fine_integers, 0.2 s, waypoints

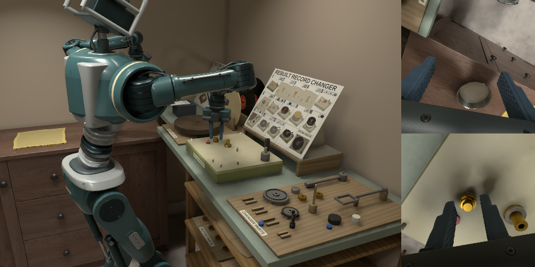R 460 -80 81, 0 0 -100, 61 -79 0, 31. L 308 330 252, 0 0 -100, -100 1 0, 80. Base. Camera -397 -1093 583, 57 75 -35, 80 -60 1
45995,-8011,8149,29748,10055,14,3118,30845,32957,25216,-22138,22268,-2,8000,0,0,0

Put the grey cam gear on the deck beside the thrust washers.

45489,-10808,10549,29681,10185,54,3118,30829,32957,25210,-22139,22267,-4,8000,-66,20,-4
